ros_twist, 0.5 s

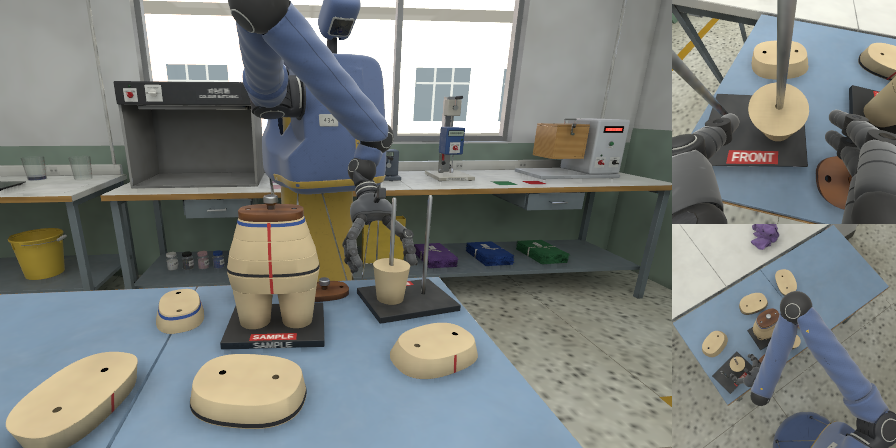R 700 -110 102, 71 -9 -70, -11 -99 2, 118, tips 0 -72 177, 15 69 178, -15 69 178. Base. Camera 1450 -514 445, -90 34 -29, 35 94 0

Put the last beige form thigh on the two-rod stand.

twist: {linear: {x: -0.148, y: -0.047, z: 0.083}, angular: {x: 0.03, y: 0.06, z: -0.64}}
gripper: {position: 0.120}
thumb: {thumb_x: 0.000, thumb_y: 0.000, thumb_z: 0.000}
index: {index_x: 0.000, index_y: 0.000, index_z: 0.000}
middle: {middle_x: 0.000, middle_y: 0.000, middle_z: 0.000}
cmd_vel: {linear: {x: 0.000, y: 0.000}, angular: {z: 0.000}}
